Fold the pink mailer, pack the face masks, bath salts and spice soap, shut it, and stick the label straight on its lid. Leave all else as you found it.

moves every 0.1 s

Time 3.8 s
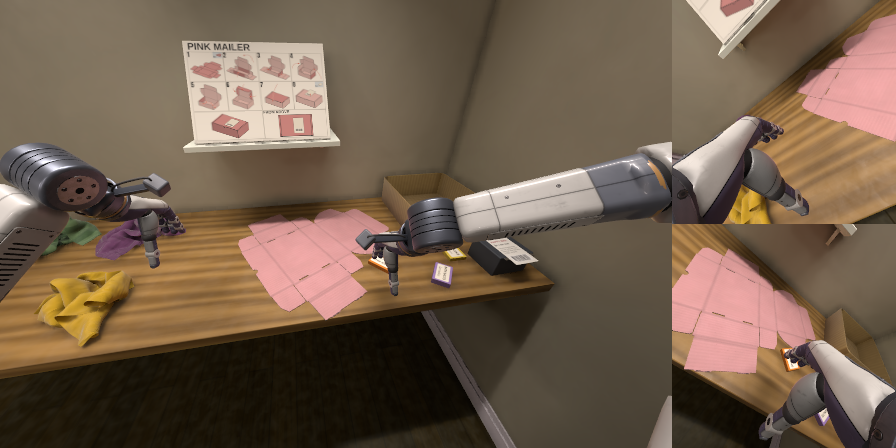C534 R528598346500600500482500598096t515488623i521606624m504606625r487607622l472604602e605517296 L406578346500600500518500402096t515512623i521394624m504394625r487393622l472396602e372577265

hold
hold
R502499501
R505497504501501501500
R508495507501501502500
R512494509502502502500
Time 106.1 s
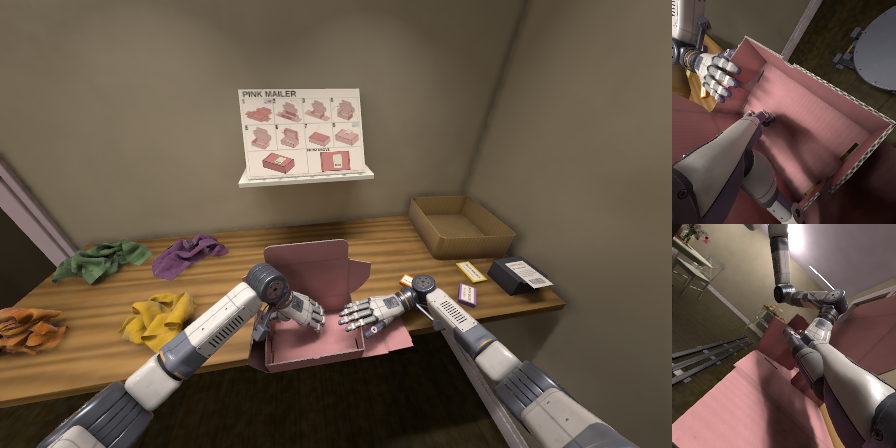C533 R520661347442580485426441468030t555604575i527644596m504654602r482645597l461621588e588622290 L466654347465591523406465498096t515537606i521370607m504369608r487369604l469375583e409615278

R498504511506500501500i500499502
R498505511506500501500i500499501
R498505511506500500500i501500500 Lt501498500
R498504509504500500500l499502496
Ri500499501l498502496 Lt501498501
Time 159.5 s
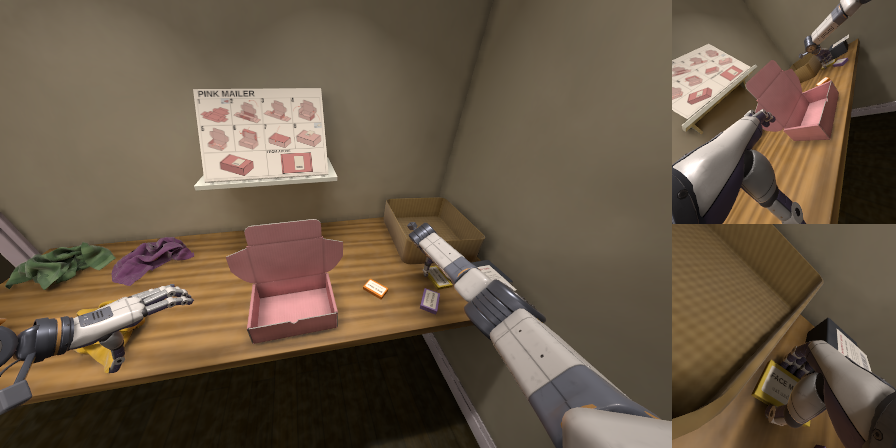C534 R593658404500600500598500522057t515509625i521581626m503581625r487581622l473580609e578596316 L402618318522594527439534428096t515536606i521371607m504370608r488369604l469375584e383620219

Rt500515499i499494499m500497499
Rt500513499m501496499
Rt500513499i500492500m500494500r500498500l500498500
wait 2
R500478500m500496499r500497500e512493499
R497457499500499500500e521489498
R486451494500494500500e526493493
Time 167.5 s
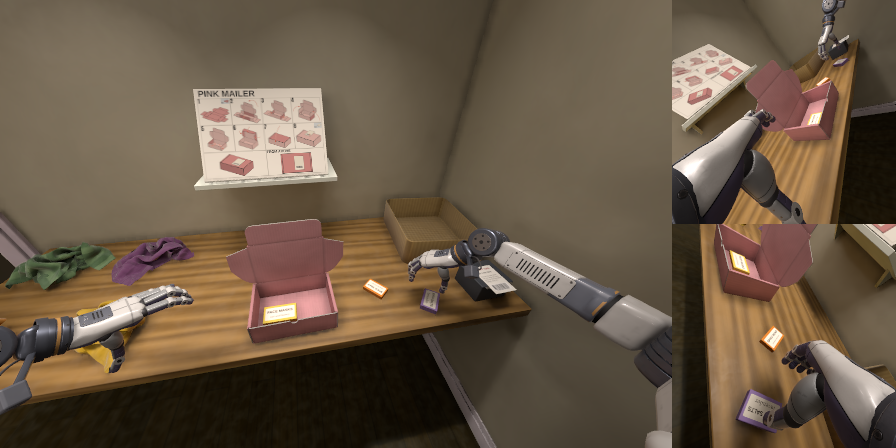C534 R571638372500600500414500552076t515501625i521592626m504593625r487593622l473591609e623583286 L402618318522594527439534428096t515536606i521371607m504370608r488369604l469375583e383620219

R530521501500490500500
R515512501500495499500
hold
hold
hold
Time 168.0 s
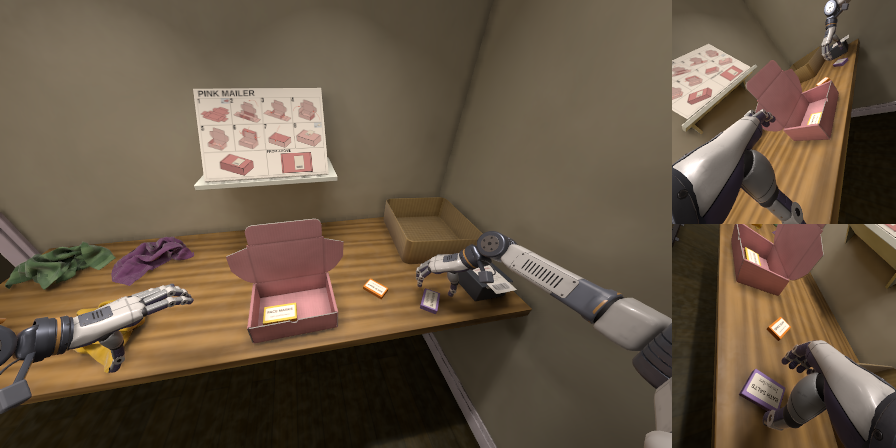C534 R577642372500600500411500546076t515501625i521592626m504593625r487593622l473591609e623584286 L403618318522594527439534428096t515536606i521371607m504370608r488369604l469375583e383620219

R500510500i500501500l499504499
R501520500
R501526499
R500526499
R500525500
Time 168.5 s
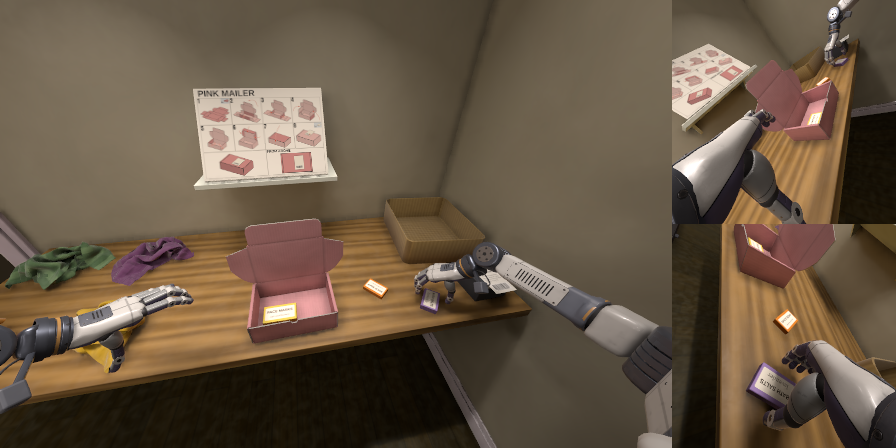C534 R577652371500600500411500546077t515501625i521593626m504593625r487593622l472594607e621587286 L403618318522594527439534428096t515536606i521371607m504370608r488369604l469375583e383620219

R500524500
R500515500
hold
R500500500
hold
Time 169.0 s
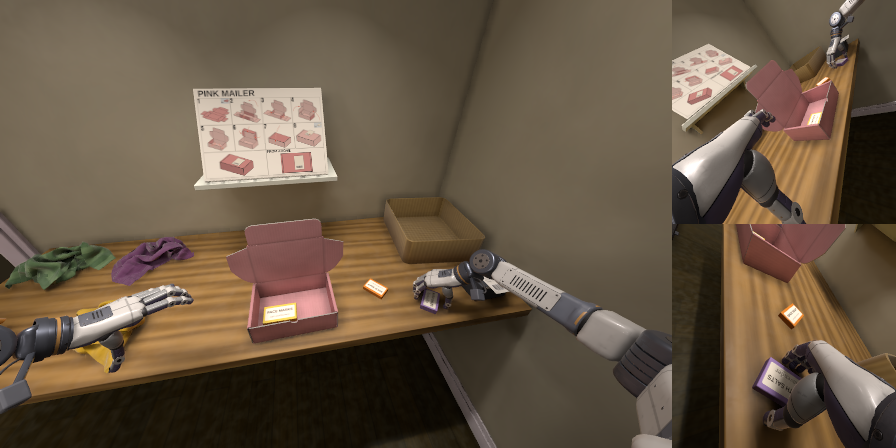C534 R577657372500600500411500546077t515501625i521593626m504593625r487593622l472594607e620590287 L403618318522594527439534428096t515536606i521371607m504370608r488369604l469375583e383620219

hold
Rt500504500i500497500m500495500r500496500l500498501
hold
Rt500504500i500497500m500495500r500496500l500497501
Rt500504500i500496500m500495500r500496500l500496501
Rt500504500m500495500r500496500l500494501
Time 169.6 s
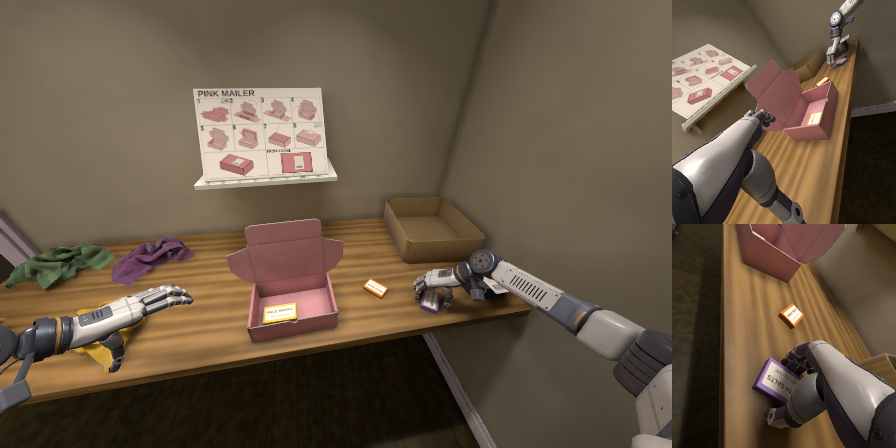C534 R577657372500600500411500546067t515505625i521589626m504587625r487588622l472590609e620590287 L403618318522594527439534428096t515536606i521371607m504370608r488369604l469375583e383620219

Rt500504500i500497500m500495500r500496500l500493501
Rt500504500i500496500m500495500r500496500l500494500
Rt500504500m500495500r500495500l500496500
Rt500504500i500496500m500495500r500495500l500496500
Rt500504500i500496500m500500499r500495500l500495500
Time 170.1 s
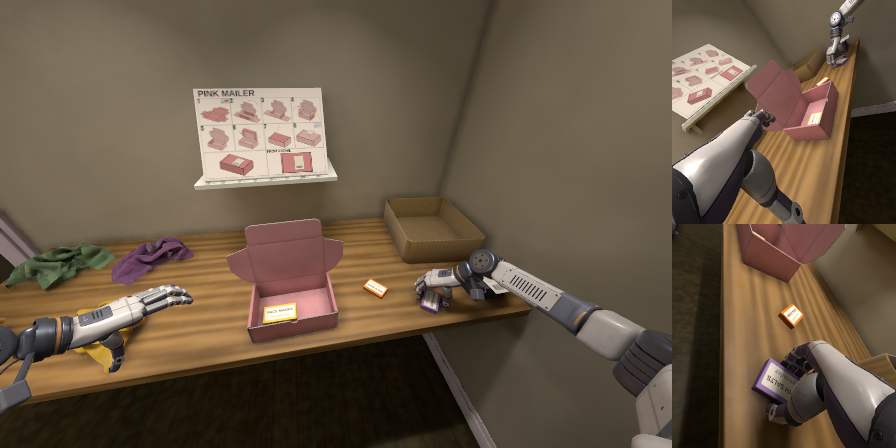C534 R577657372500600500411500546053t515512625i521583626m504579626r487580622l472581609e620590287 L403618318522594527439534428096t515536606i521371607m504370608r488369604l469375583e383620219

Rt500504500i500496500m500501500r500495500
Rt500504500i500495500r500495500l500496500
Rt500499500i500495500r500494500l500495500
Ri500495500r500500499l500495500
Rt500505499i500499499m500499499r500499499l501500500
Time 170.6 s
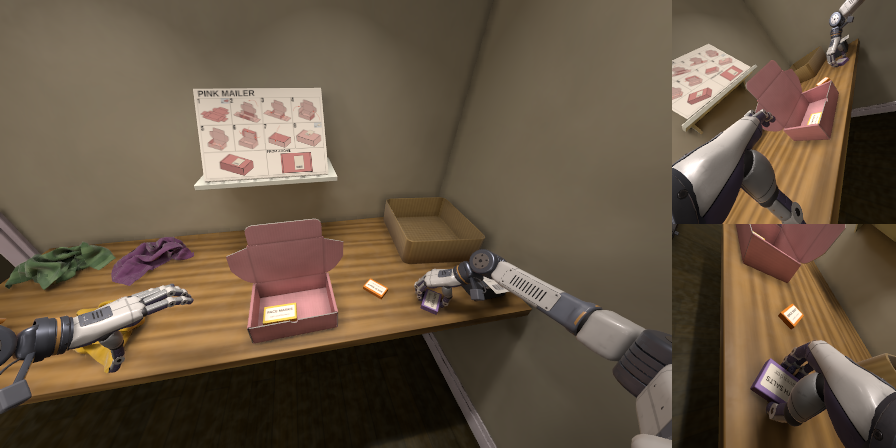C534 R577657372500600500411500546051t516512625i521577626m504580626r487575622l472574609e620590287 L403618318522594527439534428096t515536606i521371607m504370608r488369604l469375583e383620219

Rt500512498i500498499m500497499r500499500l500502500
Rt500517498i500496499m500496499r500499500
Rt500513499i500494500r501498500
Rt500513499i500492500m500496500r501497499l500499500
Ri500491499
hold
Ri500492499
